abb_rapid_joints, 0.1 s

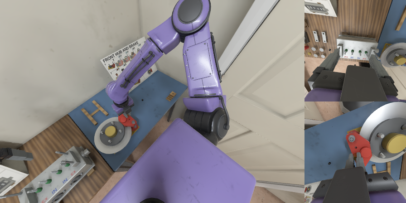R joints 138 29 35 126 -50 -57 -94, 389 -140 130, 0 1 -100, 6 100 1, 11. L joints 164 -7 -10 115 28 -60 0, 448 286 244, 0 0 -100, 0 -100 0, 94. Torso joints 756. Base. Head -46 56. Camera 99 -51 660, 39 -40 -83, -72 -70 0
T_ROB_R: MoveAbsJ [137.8,29.2,35.5,126.4,-49.8,-56.8,-94.2], vmax, fine, tool0;
T_ROB_R: g_MoveTo 10.9;
T_ROB_L: MoveAbsJ [163.9,-6.9,-10.3,114.6,28.2,-59.9,0.2], vmax, fine, tool0;
T_ROB_L: g_MoveTo 94.0;
Set_torso [756.0];
Set_base [0.0,0.0,0.0];
Set_head [-45.8,56.2];

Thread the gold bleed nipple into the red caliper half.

T_ROB_R: MoveAbsJ [143.0,21.5,29.9,126.4,-42.9,-48.8,-66.4], vmax, fine, tool0;
T_ROB_R: g_MoveTo 7.1;
Set_head [-45.7,56.2];
